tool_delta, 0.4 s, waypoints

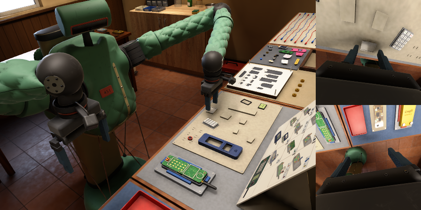R -214 400 435, 0 100 0, -57 0 -82, 110. L 180 622 923, 0 100 0, -63 0 -78, 56. Camera 659, -6 54 84, 99 11 0

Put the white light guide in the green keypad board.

R500500500 L501499523500500500499
